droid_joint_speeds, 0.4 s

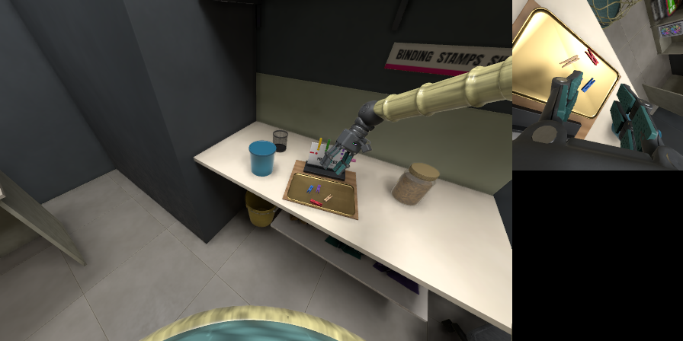R joints 137 33 20 95 -14 -63 3, 736 -255 166, -22 43 -87, -1 90 45, 56. Torso joints 636. Camera 136 6 623, 77 6 -64, 8 -100 0

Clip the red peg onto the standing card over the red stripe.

[-0.07, -0.48, -0.33, 0.22, 0.27, 0.07, 0.98, 0.50, 0.000]
